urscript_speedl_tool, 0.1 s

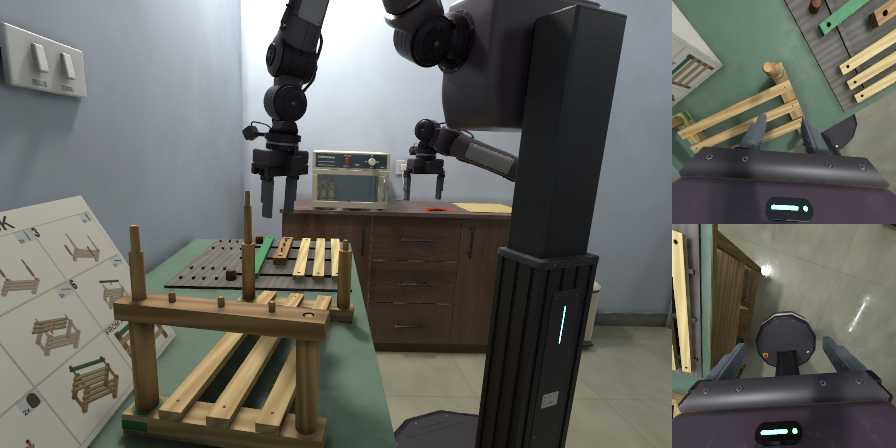R 288 158 1238, 0 100 0, 93 0 37, 110. L -113 135 766, -7 100 6, 61 0 79, 49. Base. Camera 367, 1 21 98, 100 -3 0

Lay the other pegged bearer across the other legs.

speedl(in_tool([0.000, 0.000, 0.000, 0.00, 0.00, 0.00]), a=5) # right
rq_move(0) # right
speedl(in_tool([0.166, 0.212, 0.042, -0.07, -0.02, 0.38]), a=5) # left
rq_move(141) # left
set_base([0.000, 0.000, 0.00])
